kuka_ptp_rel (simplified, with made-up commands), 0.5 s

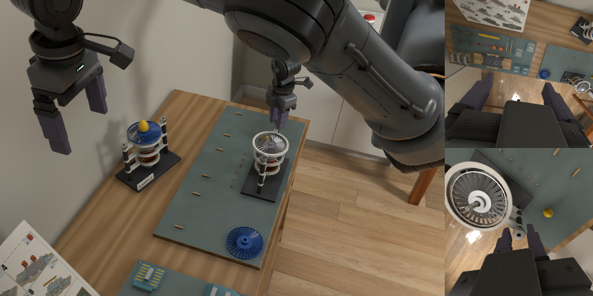R joints 79 58 -114 121 -64 -21 101, 327 -279 196, -1 0 -100, 74 -67 -1, 31. L joints 143 30 -145 74 -84 47 115, 541 374 625, 0 0 -100, 0 -100 0, 94. Torso joints 774. Base. Camera 180 779 1042, 22 -70 -68, -95 -32 3

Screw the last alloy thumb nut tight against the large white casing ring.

R: PTP_REL {A1 3.71, A2 -1.43, A3 -4.83, A4 0.06, A5 1.94, A6 0.75, A7 -57.28}
L: PTP_REL {A1 -0.03, A2 0.07, A3 0.05, A4 0.10, A5 0.07, A6 -0.09, A7 0.11}
